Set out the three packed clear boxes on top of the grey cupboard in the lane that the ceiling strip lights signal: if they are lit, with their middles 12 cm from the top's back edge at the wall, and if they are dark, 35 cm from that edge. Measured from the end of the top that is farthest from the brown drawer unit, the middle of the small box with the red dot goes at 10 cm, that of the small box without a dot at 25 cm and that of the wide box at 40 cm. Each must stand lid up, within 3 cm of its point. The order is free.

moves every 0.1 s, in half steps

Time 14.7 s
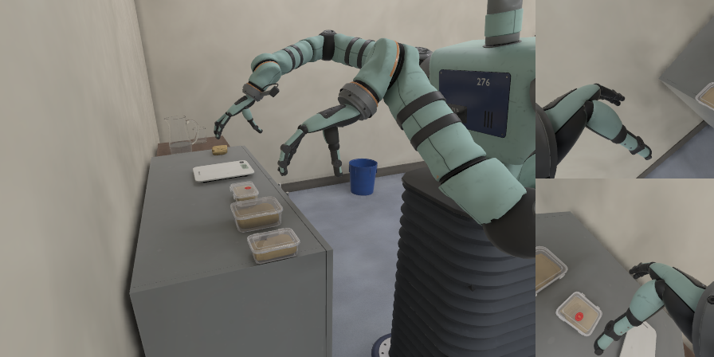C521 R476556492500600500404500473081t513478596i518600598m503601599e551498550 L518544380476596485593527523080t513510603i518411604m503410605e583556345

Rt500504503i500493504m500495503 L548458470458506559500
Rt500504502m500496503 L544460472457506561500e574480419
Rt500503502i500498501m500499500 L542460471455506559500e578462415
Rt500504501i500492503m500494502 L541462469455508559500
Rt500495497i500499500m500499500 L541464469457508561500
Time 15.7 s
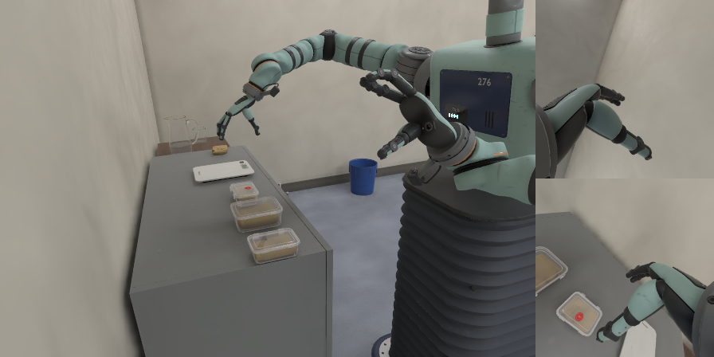C521 R476556492500600500404500473081t513486601i518593602m503594603e550498550 L537520362413486453508590458080t513510603i518411604m503410605e623538313

L533464465456508562500
L535462464455506559500
L535460464458506556500
L532462467467506546500e507478495
L529464470478504531500
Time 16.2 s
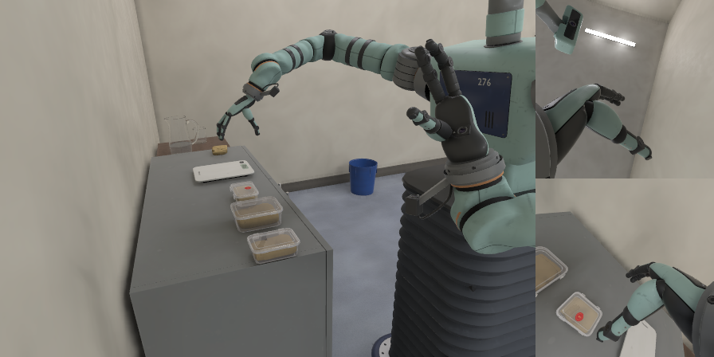C521 R476556491500600500404500473081t513486601i518593602m503594603e550498550 L547509353433430475463561430080t513510603i518411604m503410605e630531311

L527466476487502518500
L522472482495500509500
L514482491
hold
hold
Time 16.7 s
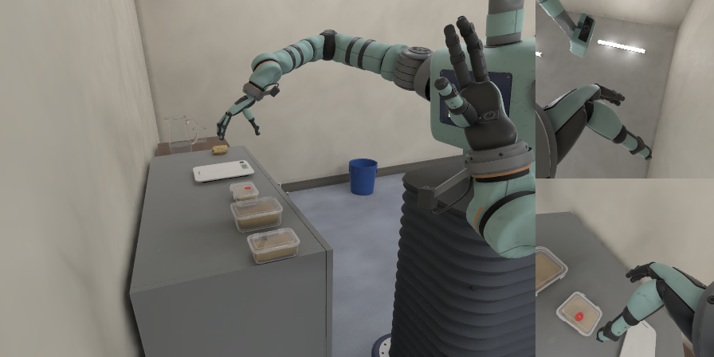C521 R476556492500600500404500473081t513486601i518593602m503594603e550498550 L551503349439423480458553427080t513510603i518411604m503410605e633527310

hold
hold
hold
R503496503 L506496500
L506494500
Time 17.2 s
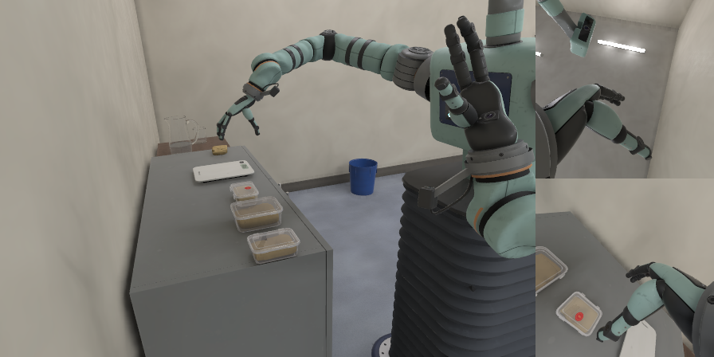C521 R476556492500600500404500473081t513486601i518593602m503594603e551498550 L551503348439423479458553427080t513510603i518411604m503410605e634527310

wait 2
L501498501
R501498501
R501506501e496518502 L501506501e499524501
R500522500e492538503 L500520500e503550500
R500536500e490552505 L499534499e503566500
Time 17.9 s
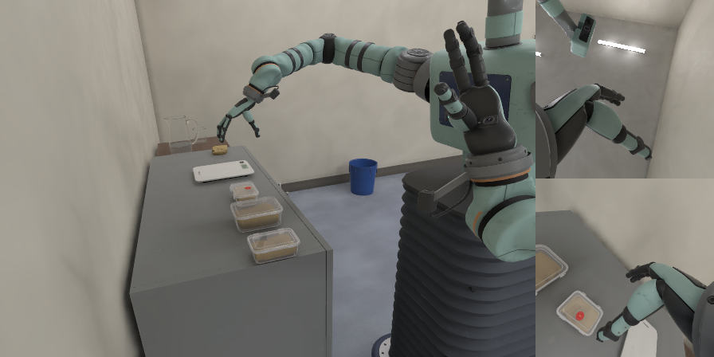C521 R476559492500600500404500473081t513486601i518593602m503594603e550502550 L551505348439423479458553427080t513510603i518411604m503410605e634532311

R500546500e490558505 L499544499e503576500
R500552500499500499500e490560505 L500552500500500500500e504580501
R503546500e490558505 L501548501e500570500
R501536501500500500500e492550503 L503536500500500500500e499558499
R503534503e492550503 L504534501e500556497
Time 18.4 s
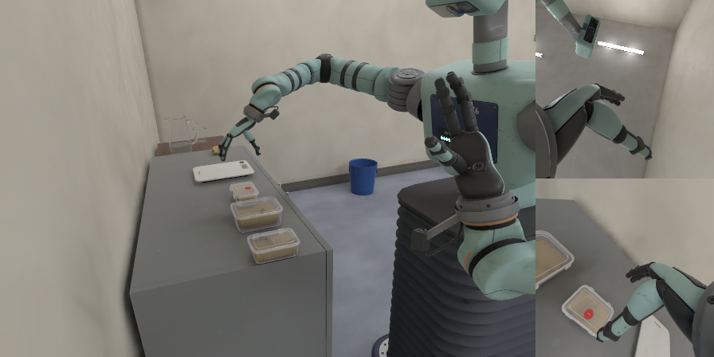C521 R475573492501600500404501473081t513486601i518593602m503594603e548518552 L550519348438424479458554427080t513510603i518411604m503410605e635551310

R503534500e492552503 L503536503e497558497
R503538500e492554503 L501538501e497562497
R501540501e492554503 L503538500e499564499
R501536501e492554503 L503536500e499562499
R503532500e492552503 L504534501e499562499
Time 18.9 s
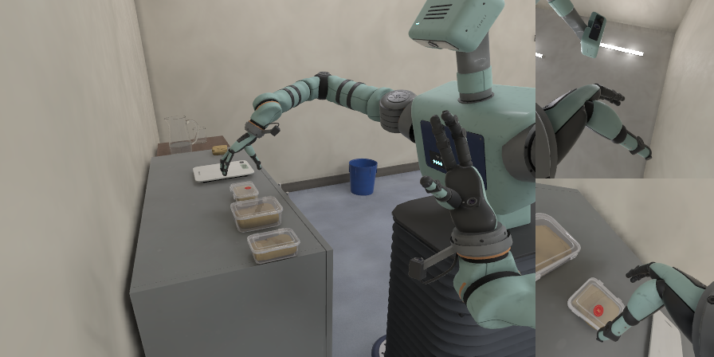C521 R475585492501600500404501473081t513486601i518593602m503594603e547532554 L550531348438424479458554427080t513510603i518411604m503410605e636567310

R504532501e493552505 L506532502e500570500
R504524501e493552505 L507526501500500503500e500572500
R504512501e496542504 L509514502e500562503
R504498501500500503500e497522503 L509500502500500503500e502544507
R504492501 Le499522507
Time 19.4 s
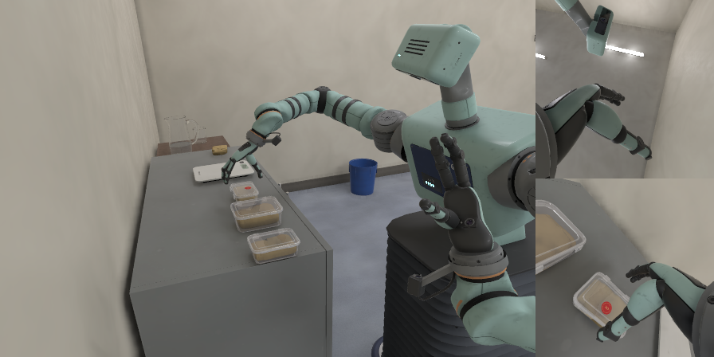C521 R476590492500600500404500473081t513486601i518593602m503594603e547543556 L551537348439423479458553427080t513510603i518411604m503410605e637583310

hold
hold
hold
R497520500499498499500
R499538499
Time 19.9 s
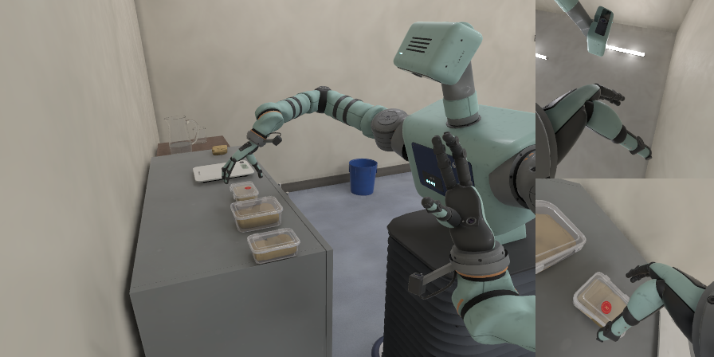C521 R476592492500600500404500472081t513486601i518593602m503594603e546543556 L551537348439423479457553427080t513510603i518411604m503410605e637584311

R500544500
R501540501
R501534501
R503528500
R503516500501500499500
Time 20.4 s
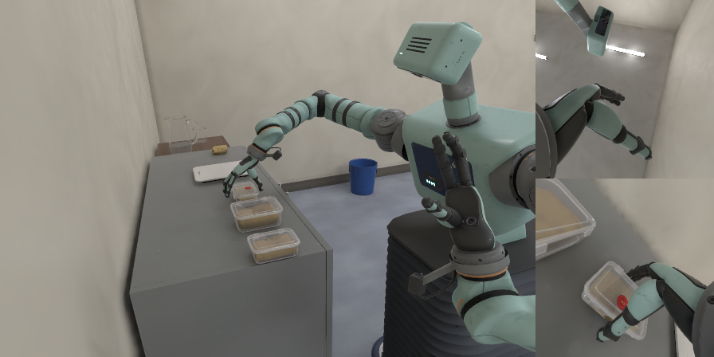C521 R475602492500600500404500472081t513486601i518593602m503594603e545547556 L552537349439423479457553427080t513510603i518411604m503410605e637584311

hold
hold
hold
Rt500505502i500495502m500494502
Rt500510503i500490503m500489502
Rt500510503i500490503m500489502
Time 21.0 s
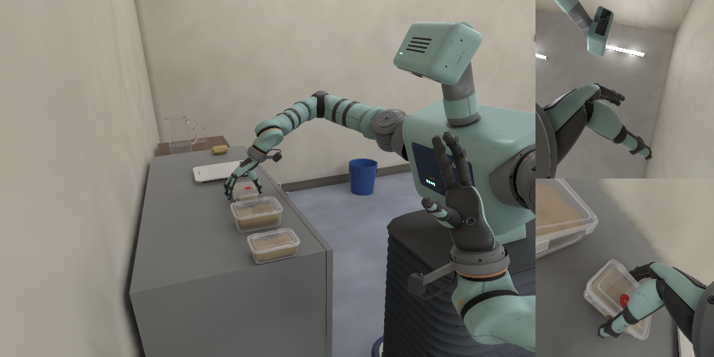C521 R475603492501600500404501472081t513490603i518588604m503589605e545547555 L552537349439423479457553427080t513510603i518411604m503410605e637584311

Rt500508502i500493502m500490501
Ri500493501
Rt500492498i500499500m500495500
Rt500494499i500498501m500501500
Rt500501500i500498501m500500499
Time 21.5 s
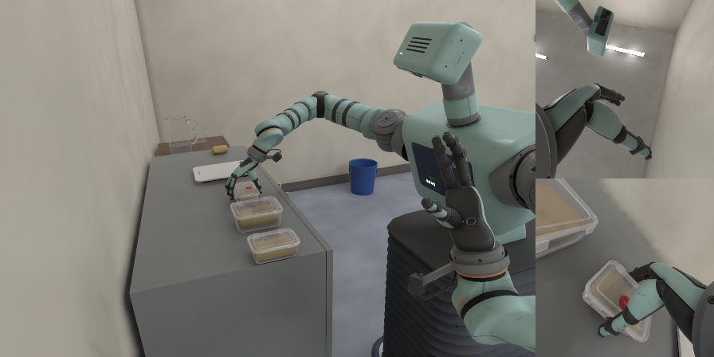C521 R475603492501600500404501472077t513490603i518582605m504578605e545547555 L551537348439423479457553427080t513510603i518411604m503410605e637584311

Rt500509503i500489500m500494500
Rt500511503
hold
Ri499495500
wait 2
R501488501
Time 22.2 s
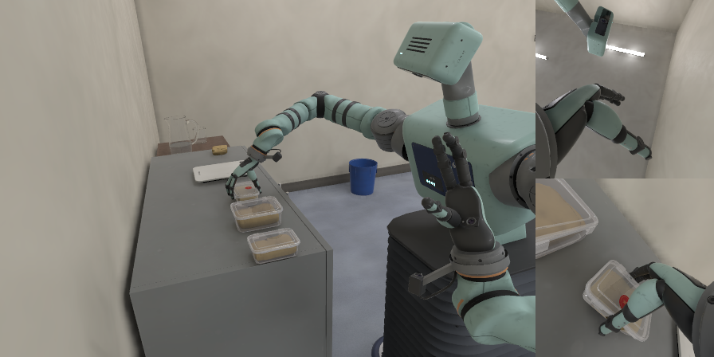C521 R476603492501600500404501472072t513492604i517577605m503577605e545547555 L552537348439423479457553427080t513510603i518411604m503410605e637584311

R501468501
R501444499
R500426494
R491424476i500493501m500495500
R480440445
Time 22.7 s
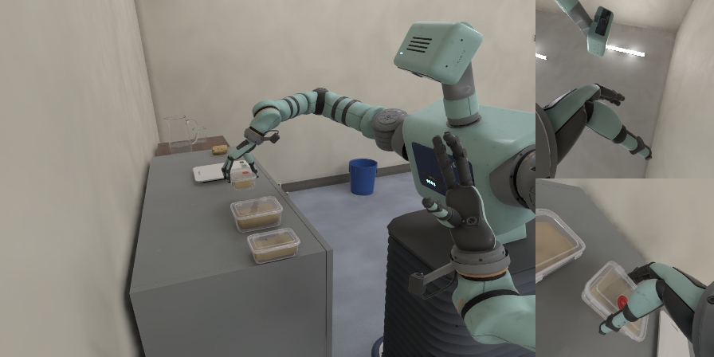C521 R474587488501600500404501472071t513493604i517577605m503576606e544544554 L552537349440423479457553427080t513510603i518411604m503410605e637584311

R471462418
R465482407
R464494404
R467496404
R467496404
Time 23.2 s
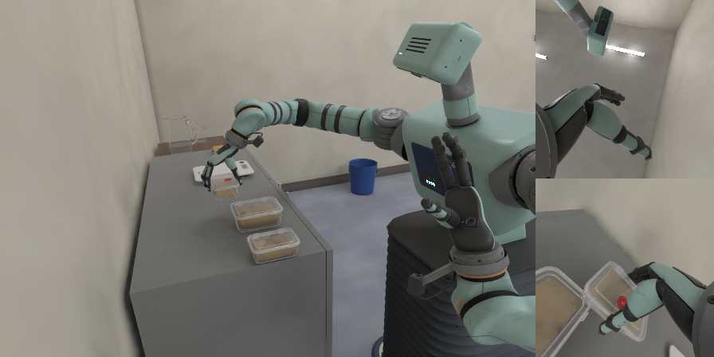C521 R464584464502600500404502472071t513493604i517577605m503576606e525549535 L551537348439423479457553427080t513510603i518411604m503410605e637584311

R466498406499500504500
R466498406
R464498404e467490399
R465498407e475488398
R465498407e482498393
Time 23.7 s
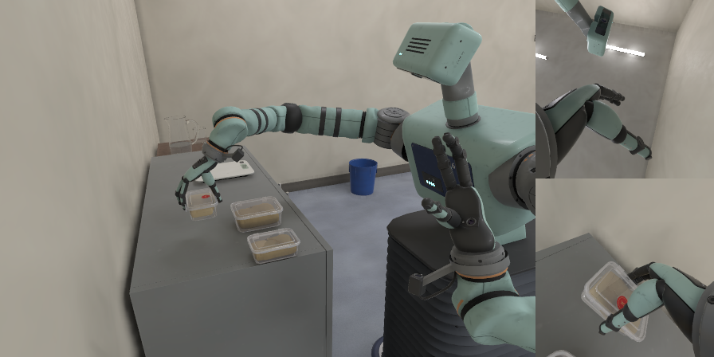C521 R454584437501600500404501472071t513493604i517577605m503576606e514548508 L551537348439423479457553427080t513510603i518411604m503410605e637584311

R468506413e492498397
R473518422
R478530443t499508502i501494500m500496499
R487550470
R494556489
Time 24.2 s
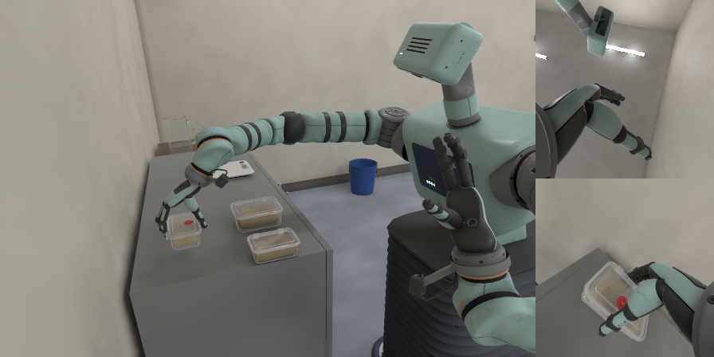C521 R447591419501600501404501472072t512492604i518576605m503576605e513551486 L552537348439423479457553427080t513510603i518411604m503410605e637584311

R499552499
R502542504
R503530503
R503520503
hold
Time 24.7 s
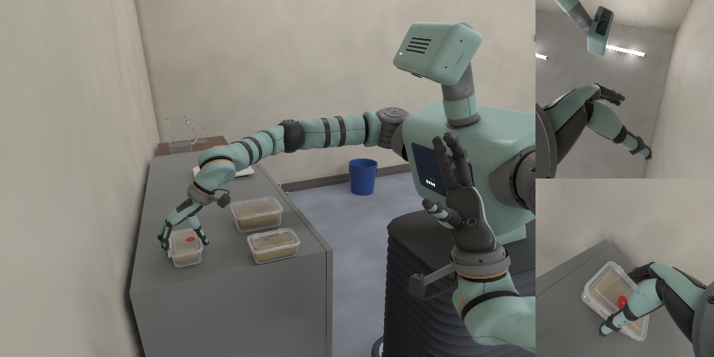C521 R446602418500600500404500472072t512492604i518577605m503577605e513557486 L552537348439423479457553427080t513510603i518411604m503410605e637584311

hold
Rt501508502i499494501
hold
Rt500504501i500497500m500498500
R502502504t499500500i501500500m500501500
Rt500499500i501501500
Rt500499499i500502500m500502500
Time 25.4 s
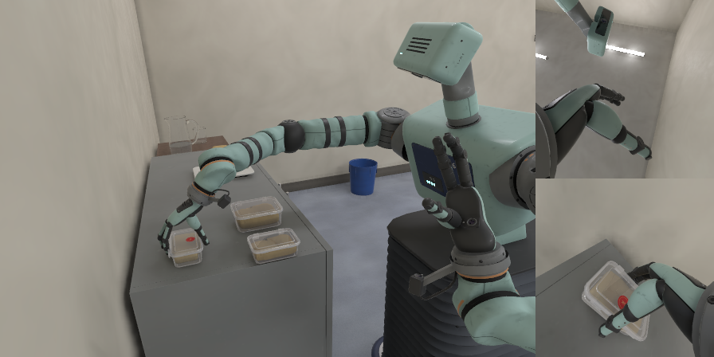C521 R446602418500600500404500472075t512490603i519578605m503578605e513557486 L552537348439423479457553427080t513510603i518411604m503410605e637584311

Rt500499500i500502500m500502500
Rt500498499i500503500m500503500
Rt500492496i500512499m500513500
Rt499490494i499513497m500514498
R503482503t500493496
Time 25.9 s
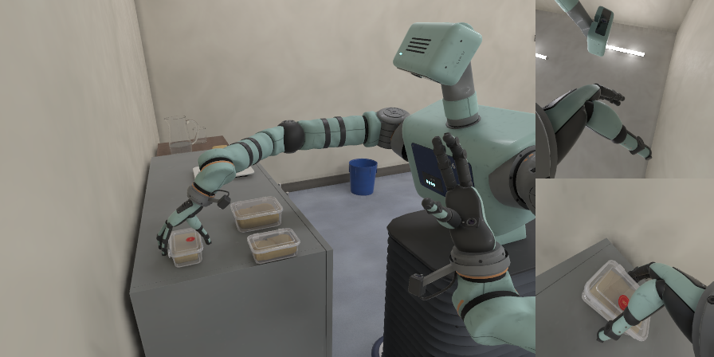C521 R446603418500600500404500472081t512486601i519587604m503586605e513557486 L551537348439423479457553427080t513510603i518411604m503410605e637584311

R501458501t501499499
R509436502499506501500t503503501
R520420502497516500500t502504503
R536428502496530502500t500503502
R552456501495544503500t501502501
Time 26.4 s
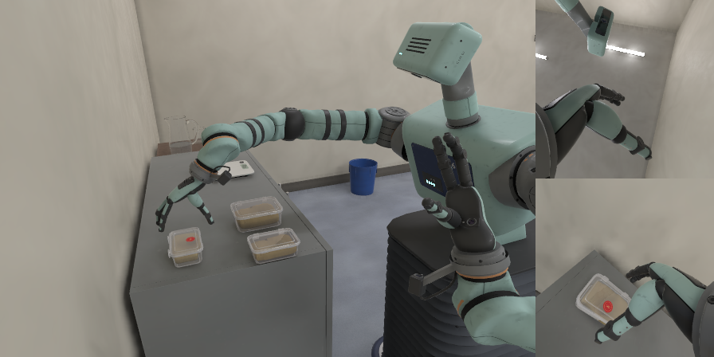C521 R450587418499600498401499484081t514484601i518593602m503593603e513547487 L552537348439423479457553427080t513510603i518411604m503410605e637584311

R560480502492552503500t499501500
R561494501492554503500e508468485
R562498499492556503500t499500500e513456474
R562498499492556503500e515456465
R562500499493554505500e516464458
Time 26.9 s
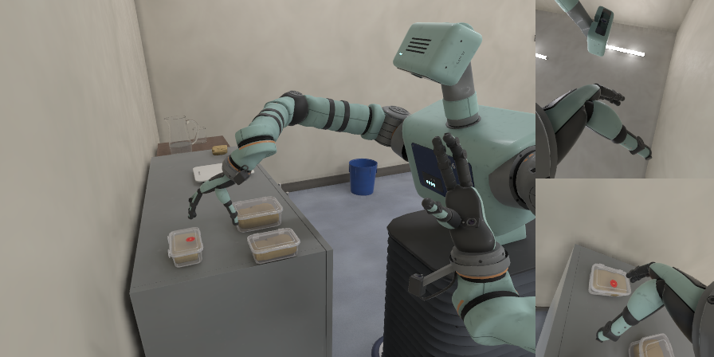C521 R467585417492599491407495536081t513485601i518593602m503594603e516536484 L552537348440423479457553427080t513510603i518411604m503410605e637584310

R561498501495556503500
R562498499493556502500
R562500499492556503500
R561500498492556503500
R561500498492556503500e519490455
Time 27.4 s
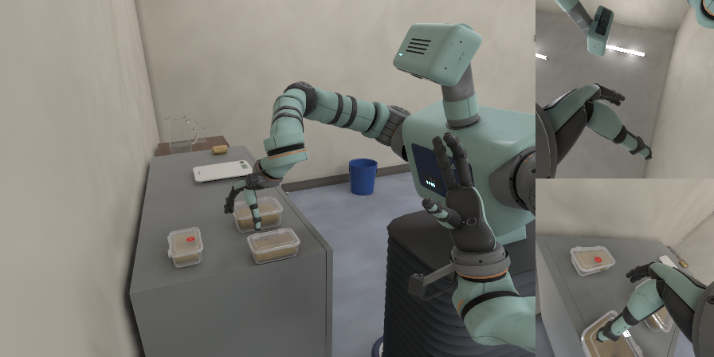C521 R483585416483598490438497579081t513485601i518593602m503594603e520530474 L552537348439423479457553427080t513510603i518411604m503410605e637584310

R562502499493552502500e517492459
R565506499496546502500e516496464
R554516500496534502500e511502470
R535526499497520500500e503514479
R518524500e498518490
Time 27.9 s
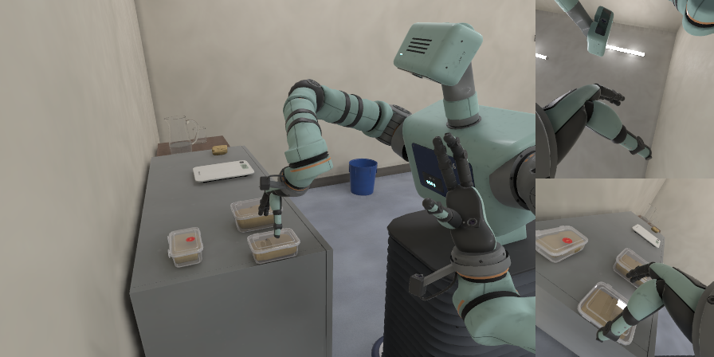C521 R497589415477597493471500596081t513485601i518593602m503594603e523529466 L552537348439423479457553427080t513510603i518411604m503410605e637584310

R509512502e498512493
R503500503500502500500e501504496
hold
hold
hold
hold
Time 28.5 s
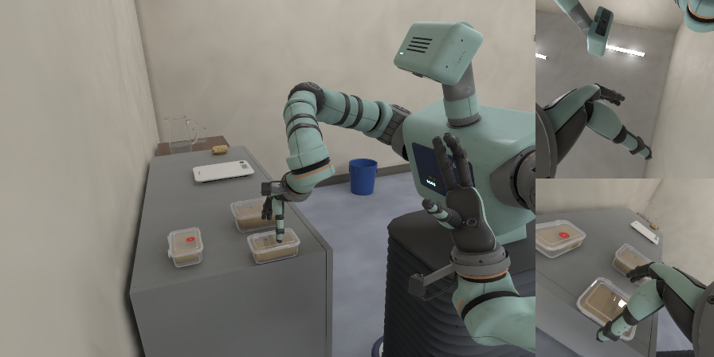C521 R498591415477597493472500596081t513485601i518593602m503594603e523530465 L552537348439423479457553427080t513510603i518411604m503410605e637584311

R502498504
hold
R500498503
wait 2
R503514503
R503530503
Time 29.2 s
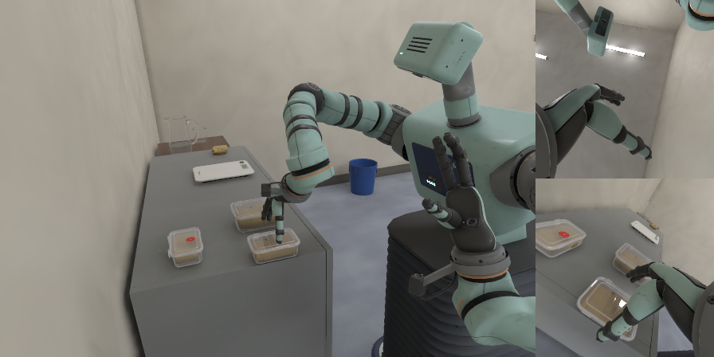C521 R498593415477597493472500596081t513485601i518593602m503594603e523531465 L552537348439423479457553427080t513510603i518411604m503410605e637584311

R503536503
R503534503
R501530501
R500522503
R502512504
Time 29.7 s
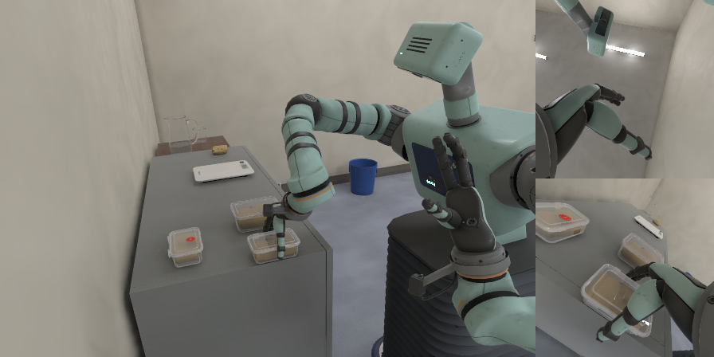C521 R498602415477597494472500596081t513485601i518593602m503594603e521537464 L552537348439423479457553427080t513510603i518411604m503410605e637584311

hold
hold
hold
Rt500505503i500494503m500495502
Rt500510503i500488503m500489502
Rt500512503i500487503m500489502
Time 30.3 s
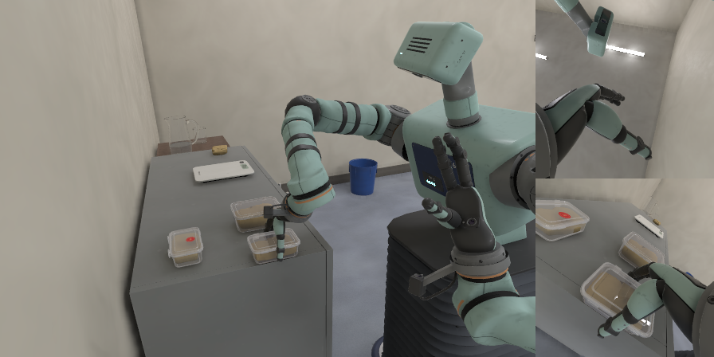C521 R498603415477597493472500596081t513492603i518585605m503586605e521537465 L552537348439423479457553427080t513510603i518411604m503410605e637584311

Rt500510502i500492501m500490501
Rt500502500
Rt500491498i500501500m500495500
Rt500504501i500498501m500501500
Rt500511502i500495501m500500499
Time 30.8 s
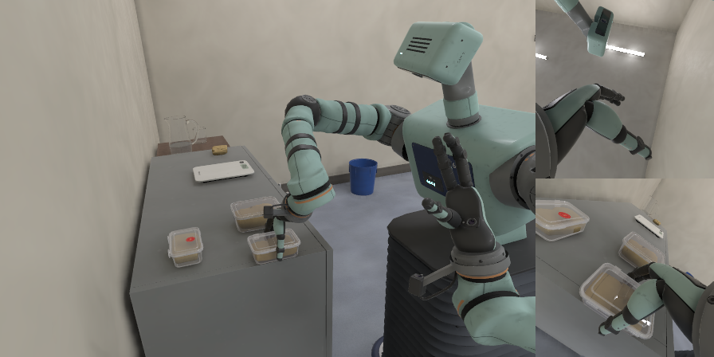C521 R498603415477597493472500596074t513494604i518581606m504579605e521537465 L552537348439423479457553427080t513510603i518411604m503410605e637584311

Rt500515502i500493501
Rt500510501m500499500
Rm500499501
hold
Rm500498500
hold
R501486501
R501464501
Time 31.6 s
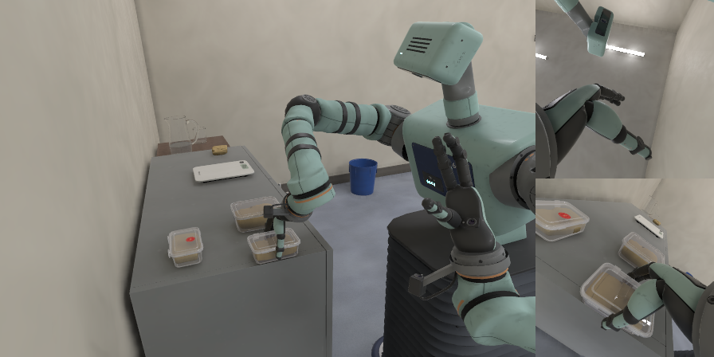C521 R498602415477597493472500596069t513498605i518580606m504579605e521537465 L551537348439423479457553427080t513510603i518411604m503410605e637584311

R499440504
R495422509
R473426521
R441446539
R418468553e485496541 L500496503
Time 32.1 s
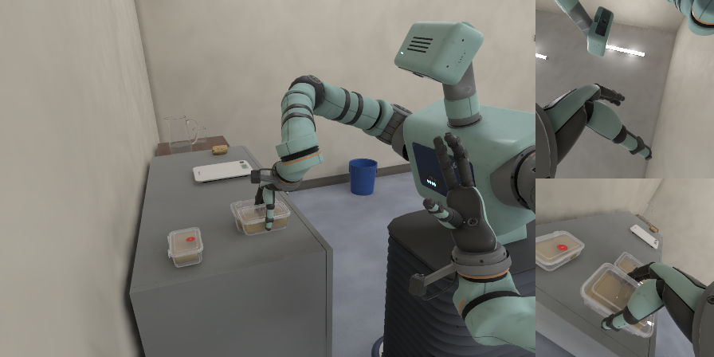C521 R491585420477597493472500596069t513498604i518580606m504579605e523525470 L552537348440423479457553427080t513510603i518411604m503410605e637584311

R411486558e483512541
R410496559
R410496559
R410498559499498501500
R410496559
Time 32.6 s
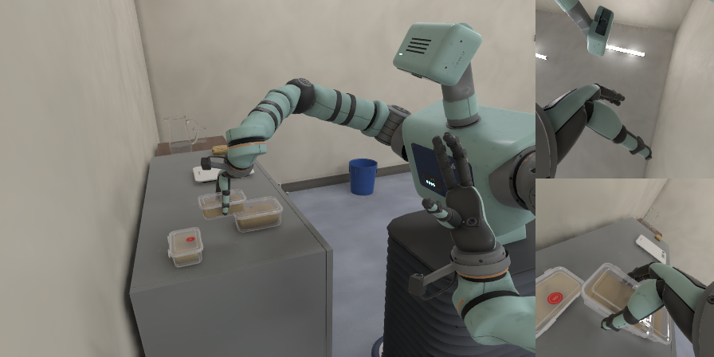C521 R465584436478597493472501596069t513498604i518580606m504579605e519529480 L552537348439423479457553427080t513510603i518411604m503410605e637584310

R410498559
R410498559500500503500
R413504556
R420514552
R440530540
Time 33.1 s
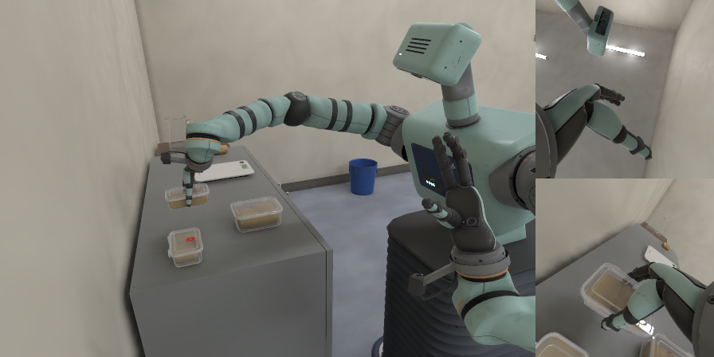C521 R441585451478597493472501596068t513498604i518580606m504579605e516538478 L552537348439423479457553427080t513510603i518411604m503410605e637584310

R463548526
R482556514t501507501i499494501m500499500
R498554506
R503544503
R504534501
